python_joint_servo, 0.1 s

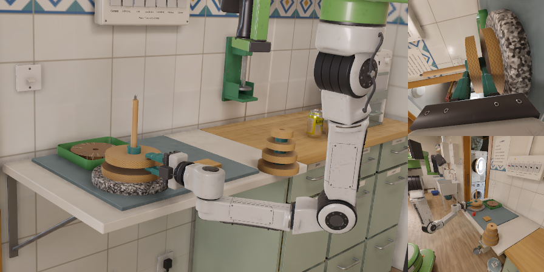R joints 71 17 -127 100 -75 -30 -1, 769 306 92, 89 46 -2, -2 -1 -100, 28. Torso joints 513. Base. Camera -682 730 586, 90 -36 -26, -35 -93 7
arm.servo_j([1.231, 0.290, -2.217, 1.742, -1.309, -0.522, -0.018])
arm.gripper.move(0.028)
torso.move(0.513)
base.move(0.000, 0.000, 0.000)

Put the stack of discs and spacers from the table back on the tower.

arm.servo_j([1.243, 0.326, -2.263, 1.770, -1.302, -0.561, -0.005])
